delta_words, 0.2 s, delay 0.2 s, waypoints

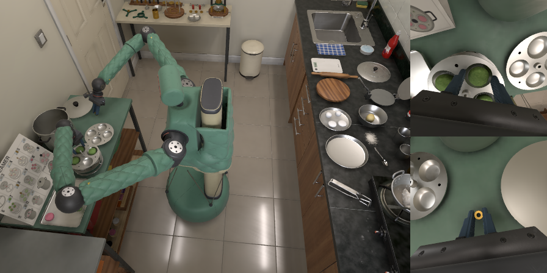R -801 1468 1330, -28 86 -42, -82 0 57, 18. L -798 1399 972, 0 100 0, 53 0 85, 58. Base. Camera 2274, -2 80 60, 100 2 0

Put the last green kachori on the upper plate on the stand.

R right 1 up 68 ccw 1 close 18 L left 24 up 28 near 37 tipaway 0 B500500500
